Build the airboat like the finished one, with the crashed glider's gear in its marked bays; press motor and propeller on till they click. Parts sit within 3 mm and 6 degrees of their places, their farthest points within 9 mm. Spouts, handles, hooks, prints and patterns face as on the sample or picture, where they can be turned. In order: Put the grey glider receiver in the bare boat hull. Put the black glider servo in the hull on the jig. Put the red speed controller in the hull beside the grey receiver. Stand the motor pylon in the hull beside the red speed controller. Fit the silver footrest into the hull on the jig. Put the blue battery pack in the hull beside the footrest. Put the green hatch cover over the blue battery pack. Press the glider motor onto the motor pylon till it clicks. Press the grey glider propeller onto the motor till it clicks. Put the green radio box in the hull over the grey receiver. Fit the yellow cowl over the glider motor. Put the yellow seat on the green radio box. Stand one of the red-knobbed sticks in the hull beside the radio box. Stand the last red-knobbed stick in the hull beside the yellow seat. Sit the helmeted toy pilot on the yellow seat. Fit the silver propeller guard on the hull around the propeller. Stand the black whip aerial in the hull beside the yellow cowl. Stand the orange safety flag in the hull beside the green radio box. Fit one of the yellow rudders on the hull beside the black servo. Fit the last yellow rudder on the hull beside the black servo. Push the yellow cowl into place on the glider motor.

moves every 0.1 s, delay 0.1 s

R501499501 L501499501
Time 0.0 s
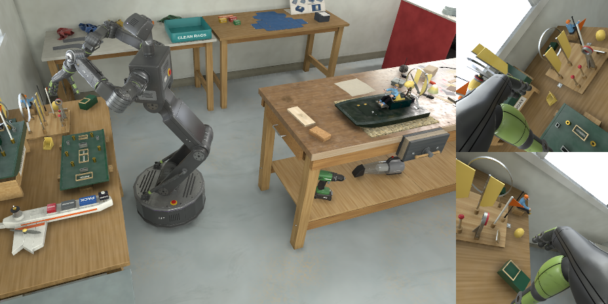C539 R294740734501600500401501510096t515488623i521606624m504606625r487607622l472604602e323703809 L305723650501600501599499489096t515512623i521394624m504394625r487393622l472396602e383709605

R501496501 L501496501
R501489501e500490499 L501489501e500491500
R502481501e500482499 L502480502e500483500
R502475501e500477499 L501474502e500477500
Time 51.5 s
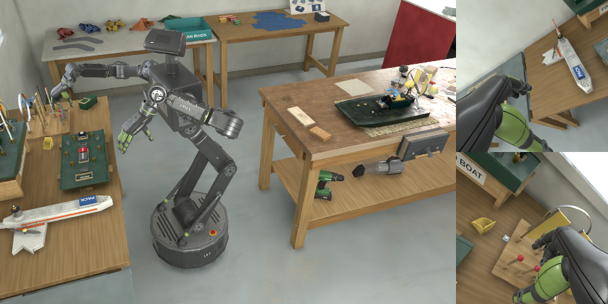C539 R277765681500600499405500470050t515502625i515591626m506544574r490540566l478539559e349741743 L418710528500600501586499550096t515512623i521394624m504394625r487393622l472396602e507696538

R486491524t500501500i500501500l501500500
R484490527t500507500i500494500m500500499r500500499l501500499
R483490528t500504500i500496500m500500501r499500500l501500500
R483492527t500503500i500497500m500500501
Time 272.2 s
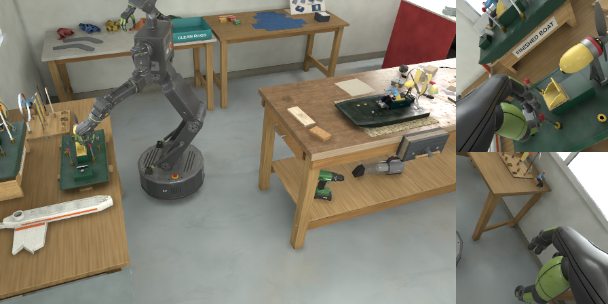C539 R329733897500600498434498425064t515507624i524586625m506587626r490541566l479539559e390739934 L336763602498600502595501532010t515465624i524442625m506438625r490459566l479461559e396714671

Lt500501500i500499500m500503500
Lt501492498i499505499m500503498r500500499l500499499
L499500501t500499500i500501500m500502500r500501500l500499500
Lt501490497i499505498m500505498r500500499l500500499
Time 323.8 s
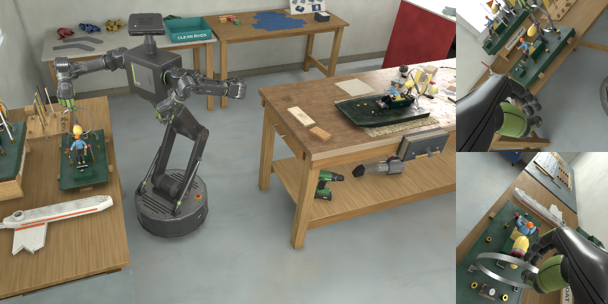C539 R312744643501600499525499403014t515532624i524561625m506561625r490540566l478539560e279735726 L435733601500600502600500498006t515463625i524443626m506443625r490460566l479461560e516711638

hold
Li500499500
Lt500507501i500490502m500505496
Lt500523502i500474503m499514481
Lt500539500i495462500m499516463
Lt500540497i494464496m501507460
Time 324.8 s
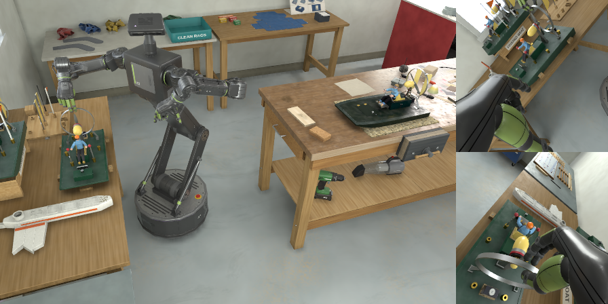C539 R312744643501600499525499403014t515532624i524561625m506561625r490540566l478539560e279735726 L435733601500600502600500498071t515512623i517395624m506457575r490460566l479461560e516711638

hold
hold
Rt500495500i500505500m500505500 L496499499500498500500t500492502i499512502
L491500495500497500500t501488502i500512502
L486501491500495500500t500486501i500513501
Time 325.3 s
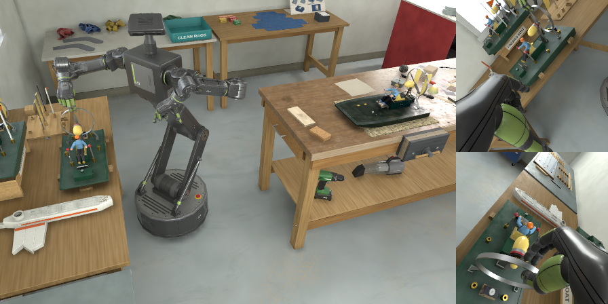C539 R312744643501600499525499403016t515531624i524562625m506563625r490540566l478539560e279735726 L435733601500600502600500499069t515511623i515397625m506457574r490460566l479461560e515711637

L483501488500493500500t500489500i500511500
R500498501 L479502485500490500500t500490500i500511500
R500496501 L475502482499488500500t500489500i500510500
R500489502 L472502480499487500500t500489500i500511500
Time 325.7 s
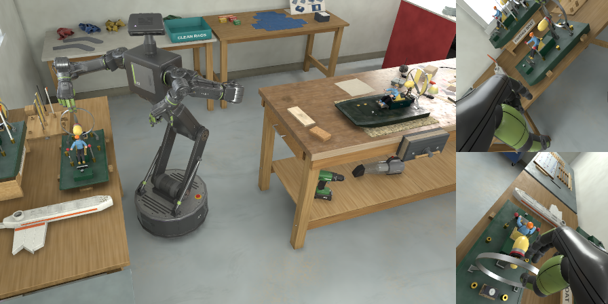C539 R312743643501600499525499403023t515528624i524566625m506566625r490540566l478539560e279735726 L428734595500600503600500509045t515495625i515415626m506457574r490460566l479461560e511713630

R499480505 L471503479499486501500t500490500i500511500
R494475517 L471503479499485501500t500491500i500512500
R488476533500499500500 L471503479499484500500t500491500i500512500
R482483548500498500500 L471502480499484500500t500490500i500507500
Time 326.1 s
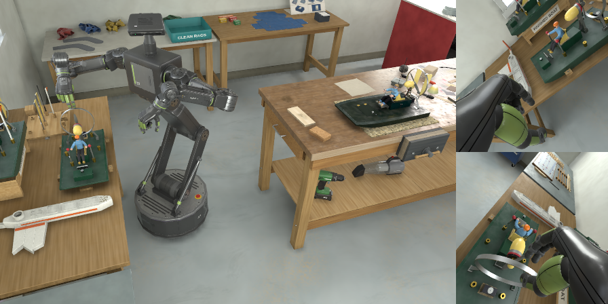C539 R310735647501600499525499403023t515528624i524566625m506566625r490540566l478539560e278730730 L414736584499600502595501532023t515481625i515430626m506457574r490460566l479461560e500718616

R479491556500497499500 L470502480500484500500t500496499i500503499
R478497559 L470502479500484500500t500491498i501511497m500500499r500500499l500500499
R479500558500498500500 L471503479499484500500t500496500i500502500m500499500r499500500l500501500
R480502556501497500500 L472503479499484500500e471502482
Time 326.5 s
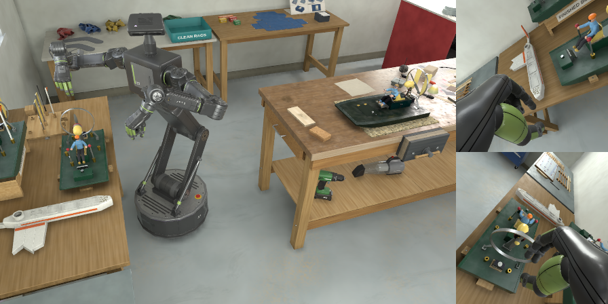C539 R303732667502600499528498404023t515528624i524566625m506566625r490540566l478539560e278728749 L403737576499600502586500551011t515473624i515438625m506457574r490460566l479461560e490721608

R481502554501497500500 L474503480499485500500t500498500i500501500m500500501l501500500
R482501551501498500500e539448573 L474502479499485501500t500499500i500498500l500499500
R483500549501498500500e545445560 L474503479499485501500
R485498543 L473503478499485500500
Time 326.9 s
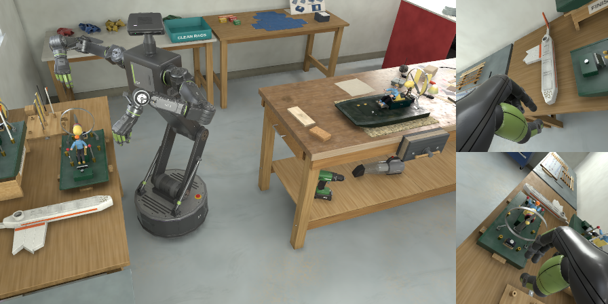C539 R293733692502600499531499405023t515528624i524566625m506566625r490540566l478539560e295707787 L389739565498600501570501572007t515469624i516439625m506456574r490460566l479461560e473722599

R489497533499499500500 L472503478499485500500
R493499519 L472503478499486500500
R497499508 L473502479499487500500
L477502481499489500500
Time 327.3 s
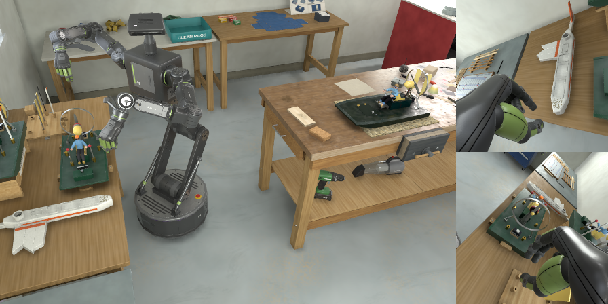C539 R289733704502600498533498406023t515528624i524566625m506566625r490540566l478539560e304701795 L377741555498600500553501585008t515470624i516437625m506456575r490460566l478461560e457722595

L480502484499491500500
L485501488500493500500
L489500491500495500500e484495499
L495500494499496501500
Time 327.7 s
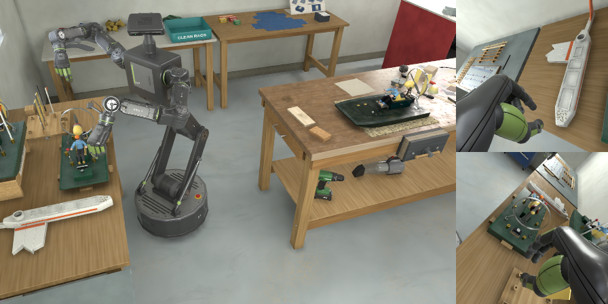C539 R288733704502600499533498406023t515528624i524566625m506566625r490540566l478539560e304701795 L369742549498600500543500590008t515470624i516437625m506456575r490460566l478461560e449722594

L499499498
L501500501500500500500
hold
hold
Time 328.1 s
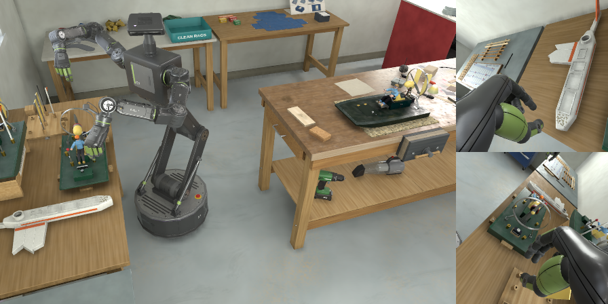C539 R288733704502600499533498406023t515528624i524566625m506566625r490540566l478539560e304700795 L367742548498600500540501592008t515470624i516437625m506456575r490460566l478461560e447721593

hold
R502499500
R503499500 L502498501
R503499500
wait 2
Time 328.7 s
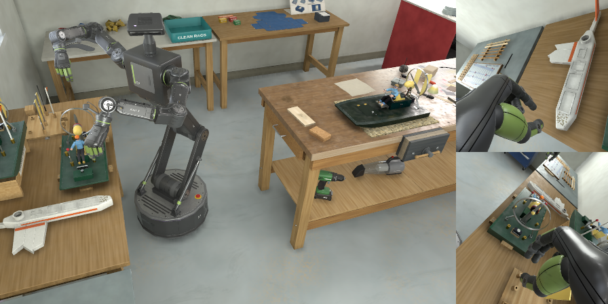C539 R289733704502600499533498406023t515528624i524566625m506566625r490540566l478539560e304700795 L367742548498600500540501592008t515470624i516437625m506456575r490460566l478461560e447720594

hold
B499497496
B496492488
B493484477
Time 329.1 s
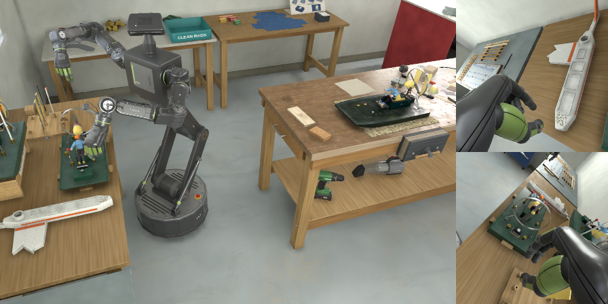C539 R289733705502600499532498405023t515528624i524566625m506566625r490540566l478539560e304700795 L366742548498600500540501591008t515470624i516437625m506456575r490460566l478461560e446720594

R499500504500500500500 B489476466
B485468455
B482462446
B479457438
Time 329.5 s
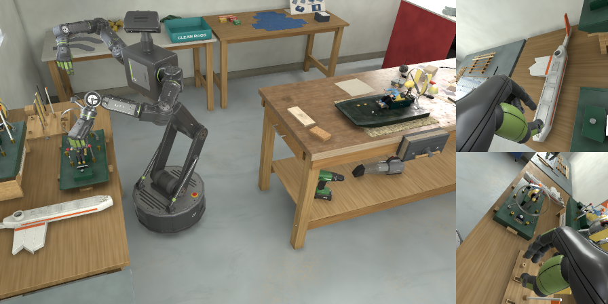C539 R283733729502600499521499402023t515528624i524566625m506566625r490540566l478539560e307700814 L342742565498600501550501586008t515470624i516437625m506456575r490460566l478461560e430720599

R501499502 B477453432
B475450426
B473448423
B472446420
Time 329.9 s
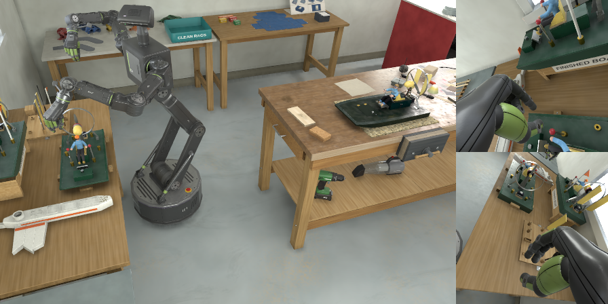C539 R278733775501600499501499400023t515528624i524566625m506566625r490540566l478539560e320700851 L303742602498600501567501574008t515470624i516437625m506456575r490460566l478461560e397720617

B472445420
B473446421
B473448424
B475451428
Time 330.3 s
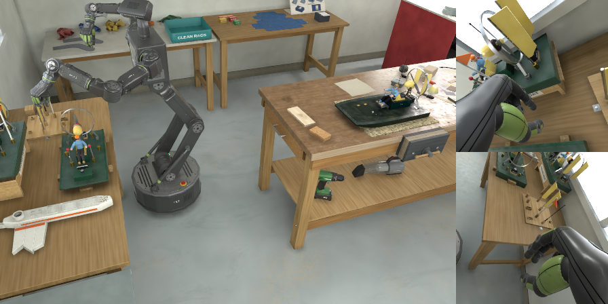C539 R286733828501600498477498403023t515528624i524566625m506566625r490540566l478539560e344700891 L269742654499600501583501556008t515470624i516437625m506456575r490460566l478461560e364720645

R503498497 B477455434
B480460442
B484465450
B487472459
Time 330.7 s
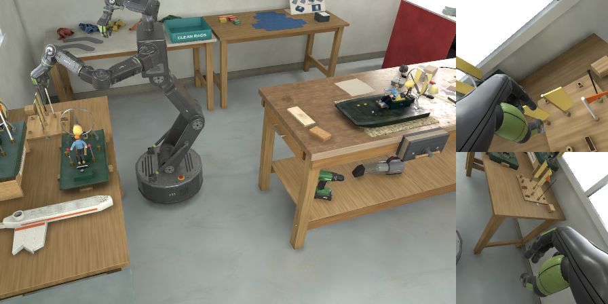C539 R301733867501600498459498409023t515528624i524566625m506566625r490540566l478539560e371700920 L251742700499600501592501540008t515470624i516437625m506456575r490460566l478461560e342721675

B490479469
B494486481
B498494492
hold
